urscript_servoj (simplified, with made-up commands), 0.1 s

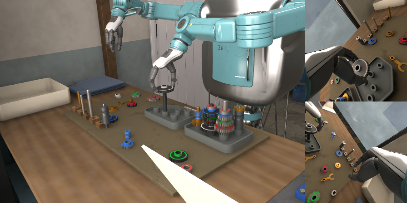R joints -29 95 52 117 94 -64 10, 459 -366 1059, 0 0 -100, 92 38 0, 14, tips 15 26 124, 15 67 126, 7 43 74. L joints 95 5 -92 107 49 -91 94, 447 -68 944, -1 0 -100, -99 14 1, 61, tips 16 -8 124, 24 -85 126, 6 -84 125. Torso joints 271. Base. Camera 1048 652 1227, -57 -75 -34, -78 62 -6
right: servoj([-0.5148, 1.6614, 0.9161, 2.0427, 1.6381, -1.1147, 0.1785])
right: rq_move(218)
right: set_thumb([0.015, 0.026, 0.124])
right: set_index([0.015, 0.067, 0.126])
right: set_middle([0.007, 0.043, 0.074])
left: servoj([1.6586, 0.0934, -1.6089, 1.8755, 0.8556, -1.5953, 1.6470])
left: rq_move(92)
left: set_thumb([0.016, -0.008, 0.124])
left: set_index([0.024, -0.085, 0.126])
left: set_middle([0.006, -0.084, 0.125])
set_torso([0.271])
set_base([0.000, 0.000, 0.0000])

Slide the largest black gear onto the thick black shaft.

right: set_middle([0.007, 0.044, 0.074])
left: servoj([1.6517, 0.0932, -1.6153, 1.8742, 0.8468, -1.5915, 1.6495])
left: rq_move(131)
left: set_thumb([0.016, -0.022, 0.124])
left: set_index([0.023, -0.080, 0.126])
left: set_middle([0.006, -0.075, 0.124])
set_base([0.000, 0.000, 0.0001])
